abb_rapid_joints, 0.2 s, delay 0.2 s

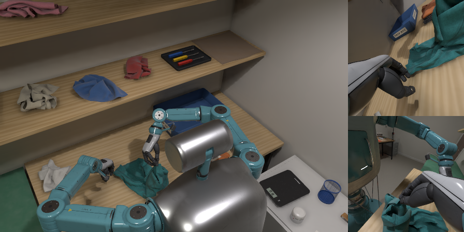R joints 95 21 -92 82 133 -74 -35, 393 -8 197, -47 -7 -88, -15 99 0, 0, tips 12 42 124, 21 47 124, 3 50 126. L joints 86 55 -92 103 84 -44 -3, 508 190 103, 0 0 -100, -62 78 0, 25, tips 15 -27 124, 21 -67 125, 4 -67 126. Torso joints 323. Base. Camera -443 471 1311, 63 -43 -65, -53 -85 4
T_ROB_R: MoveAbsJ [95.4,21.4,-92.1,82.2,133.4,-73.9,-35.4], vmax, fine, tool0;
T_ROB_R: g_MoveTo 0.0;
T_ROB_R: Set_thumb [12.3,42.1,124.4];
T_ROB_R: Set_index [21.1,46.7,124.4];
T_ROB_R: Set_middle [3.2,50.2,125.8];
T_ROB_L: MoveAbsJ [86.2,54.9,-92.2,103.4,83.7,-44.1,-3.4], vmax, fine, tool0;
T_ROB_L: g_MoveTo 24.5;
T_ROB_L: Set_thumb [15.0,-27.1,124.4];
T_ROB_L: Set_index [21.2,-66.7,125.5];
T_ROB_L: Set_middle [4.2,-66.6,125.6];
Set_torso [322.5];
Set_base [0.0,0.0,0.0];

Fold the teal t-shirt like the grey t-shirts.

T_ROB_R: MoveAbsJ [100.7,22.7,-90.0,85.6,135.2,-75.2,-31.1], vmax, fine, tool0;
T_ROB_R: Set_thumb [19.3,77.4,105.5];
T_ROB_R: Set_index [18.1,26.3,112.9];
T_ROB_R: Set_middle [4.7,37.0,118.1];
T_ROB_L: MoveAbsJ [91.3,57.2,-89.5,107.9,85.3,-49.0,-1.0], vmax, fine, tool0;
T_ROB_L: g_MoveTo 24.4;
T_ROB_L: Set_thumb [15.4,-27.2,123.8];
T_ROB_L: Set_index [21.2,-66.9,125.2];
T_ROB_L: Set_middle [4.2,-66.7,125.8];
Set_torso [285.3];
